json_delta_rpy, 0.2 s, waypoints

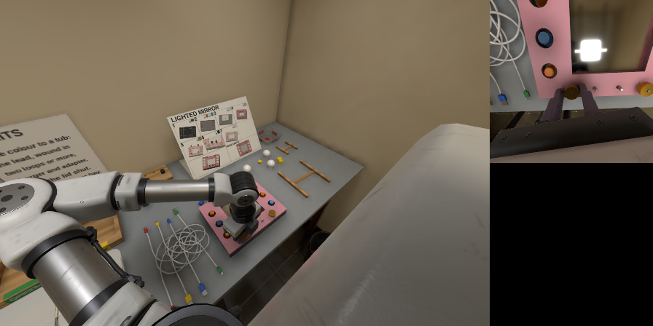R 445 -208 51, 0 0 -100, 19 -98 0, 32. Base. Head -38 40. Camera 237 -52 574, 60 -47 -65, -62 -79 0

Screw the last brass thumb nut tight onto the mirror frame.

{"arm": {"position": {"x": -0.1, "y": 0.2, "z": 0.3}, "rotation": {"roll": -0.3, "pitch": -0.1, "yaw": 25.3}, "grip": 0.15}, "base": {"forward": -0.1, "left": 0.0, "turn_left": 0.0}}
